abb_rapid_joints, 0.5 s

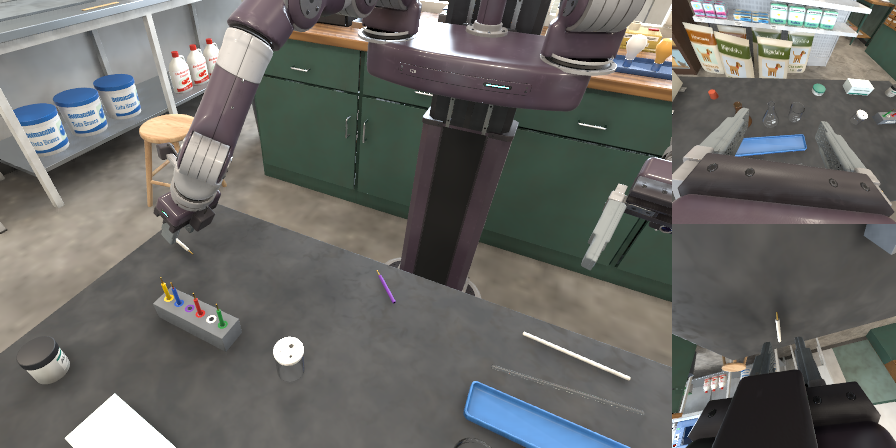R joints 8 87 -13 64 -45 48 -57, 578 -381 53, -2 -53 -85, 99 -12 5, 32. L joints 25 10 60 84 -51 -41 -159, 560 293 249, 85 -17 -50, -22 -98 -4, 94. Torso joints 835. Camera 941 133 542, -68 -34 -65, -46 89 1
T_ROB_R: MoveAbsJ [8.1,87.4,-12.5,63.8,-45.3,47.7,-56.8], vmax, fine, tool0;
T_ROB_R: g_MoveTo 31.7;
T_ROB_L: MoveAbsJ [24.9,9.6,60.0,83.9,-51.4,-41.0,-158.9], vmax, fine, tool0;
T_ROB_L: g_MoveTo 94.0;
Set_torso [835.2];

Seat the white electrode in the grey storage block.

T_ROB_R: MoveAbsJ [6.5,91.8,-12.6,58.3,-49.2,52.4,-59.0], vmax, fine, tool0;
